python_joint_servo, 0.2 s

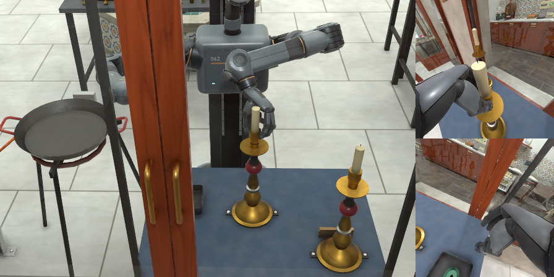R joints 71 76 -51 85 -94 65 -143, 653 -229 265, 3 26 -97, 100 -9 1, 40, tips 17 18 124, 26 75 125, 6 75 125, -13 41 67. L joints 117 52 -90 105 77 -94 147, 629 53 352, 42 -21 -88, -44 -90 0, 28, tips 16 -26 123, 26 -70 125, 6 -71 124, -13 -40 64. Torso joints 521. Base. Camera 1890 -48 1314, -79 -3 -61, -1 100 -3
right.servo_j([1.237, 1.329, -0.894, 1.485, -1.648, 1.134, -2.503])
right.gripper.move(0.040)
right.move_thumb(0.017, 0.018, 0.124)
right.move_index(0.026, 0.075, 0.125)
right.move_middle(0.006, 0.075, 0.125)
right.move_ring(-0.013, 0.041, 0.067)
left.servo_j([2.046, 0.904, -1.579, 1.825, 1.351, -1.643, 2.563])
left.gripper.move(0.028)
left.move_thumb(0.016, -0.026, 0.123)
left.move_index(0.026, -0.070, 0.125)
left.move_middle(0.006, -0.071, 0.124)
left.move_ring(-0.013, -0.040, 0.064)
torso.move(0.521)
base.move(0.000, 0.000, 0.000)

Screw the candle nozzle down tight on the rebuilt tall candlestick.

right.servo_j([1.235, 1.329, -0.893, 1.482, -1.646, 1.132, -2.507])
right.move_index(0.026, 0.076, 0.125)
right.move_middle(0.006, 0.076, 0.125)
right.move_ring(-0.013, 0.041, 0.066)
left.servo_j([1.937, 1.120, -1.503, 1.960, 1.276, -1.289, 2.115])
left.gripper.move(0.013)
left.move_thumb(0.020, -0.057, 0.111)
left.move_index(0.025, -0.053, 0.120)
left.move_middle(0.006, -0.053, 0.118)
left.move_ring(-0.013, -0.040, 0.061)
